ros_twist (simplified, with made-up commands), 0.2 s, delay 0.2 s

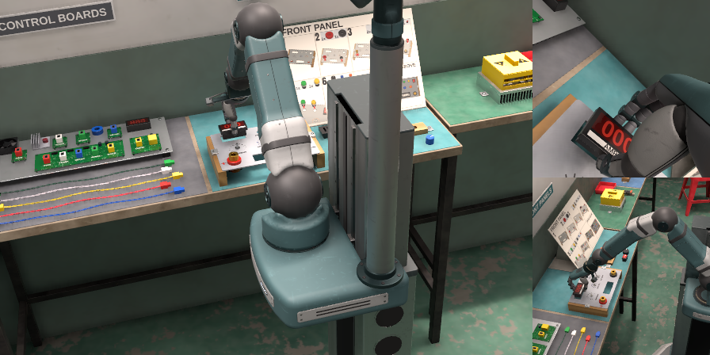R 81 -603 87, 0 0 -100, 2 -100 0, 36, tips 15 21 124, 21 72 125, 4 72 125. Base. Camera 344 1175 1117, -16 -81 -56, -97 23 -6

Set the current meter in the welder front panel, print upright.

twist: {linear: {x: 0.011, y: -0.001, z: -0.007}, angular: {x: 0.00, y: 0.00, z: 0.00}}
gripper: {position: 0.021}
thumb: {thumb_x: 0.000, thumb_y: 0.000, thumb_z: 0.000}
index: {index_x: 0.000, index_y: 0.000, index_z: 0.000}
middle: {middle_x: 0.000, middle_y: 0.000, middle_z: 0.000}
cmd_vel: {linear: {x: 0.000, y: 0.000}, angular: {z: 0.00}}
